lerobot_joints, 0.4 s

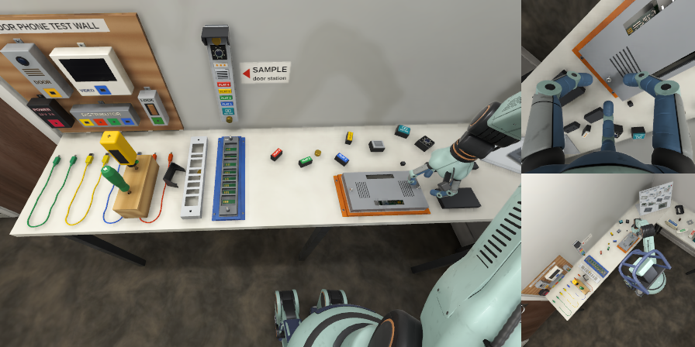R joints 36 29 105 9 38 -68, 376 -291 72, 1 0 -100, 91 42 1, 51, tips 0 -34 144, 29 17 144, -29 17 144. Torso joints 249. Base. Camera 42 209 682, 52 -1 -85, -1 -100 0
{"j1.pos": 36.3, "j2.pos": 29.3, "j3.pos": 104.8, "j4.pos": 8.8, "j5.pos": 38.4, "j6.pos": -67.9, "grip.pos": 36, "thumb_x.pos": 0.0, "thumb_y.pos": -33.8, "thumb_z.pos": 144.3, "index_x.pos": 28.8, "index_y.pos": 16.5, "index_z.pos": 144.2, "middle_x.pos": -28.6, "middle_y.pos": 17.0, "middle_z.pos": 144.4, "t1.pos": 249.2, "forward.pos": 0.0, "left.pos": 0.0, "turn_left.pos": 0.0}

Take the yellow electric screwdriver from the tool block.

{"j1.pos": 36.2, "j2.pos": 29.3, "j3.pos": 104.8, "j4.pos": 8.7, "j5.pos": 38.4, "j6.pos": -67.8, "grip.pos": 100, "thumb_x.pos": 0.0, "thumb_y.pos": -82.0, "thumb_z.pos": 146.3, "index_x.pos": 70.8, "index_y.pos": 41.2, "index_z.pos": 146.8, "middle_x.pos": -70.6, "middle_y.pos": 40.6, "middle_z.pos": 147.0, "t1.pos": 249.2, "forward.pos": 0.0, "left.pos": -0.1, "turn_left.pos": 0.0}
